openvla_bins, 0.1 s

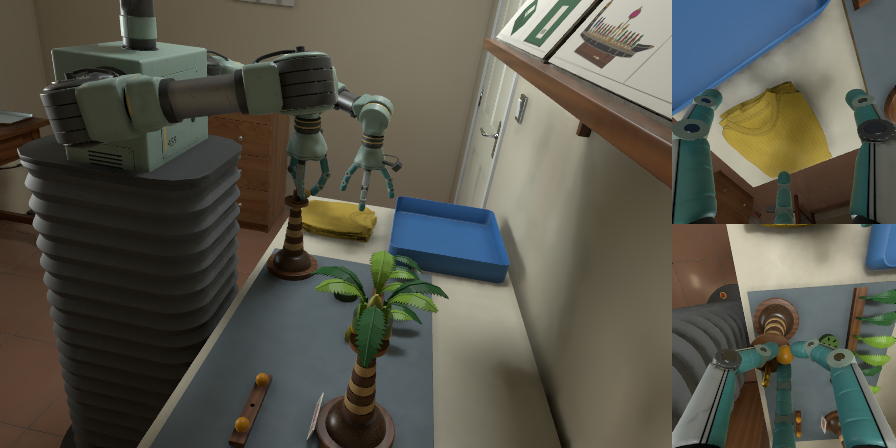R -73 -80 1134, -6 87 49, 72 38 -58, 17, tips 0 -15 146, 15 9 145, -14 8 146. L 85 -82 1367, -10 90 43, -18 41 -89, 142, tips 0 82 147, 71 -41 147, -71 -41 147. Base. Camera 648, 10 -90 -43

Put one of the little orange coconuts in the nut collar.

129 126 127 128 128 128 3 128 128 128 128 128 128 128 128 128 128 128 128 128 128 128 255 128 128 128 128 128 128 128 128 128 128 128 128
